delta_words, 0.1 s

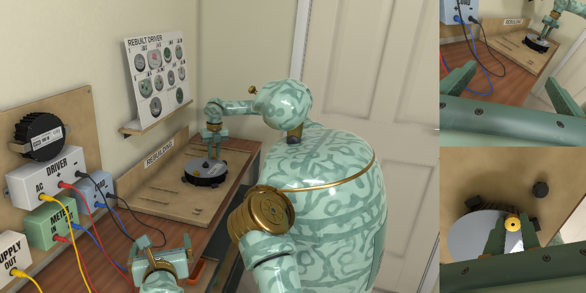R -9 598 1266, 0 100 0, 96 0 29, 23. L -125 530 619, -16 19 97, 98 -10 18, 110. Base. Camera 677, 1 40 92, 100 -3 0

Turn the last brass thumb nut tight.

R up 1 near 1 cw 27 close 12 L right 0 B500500500
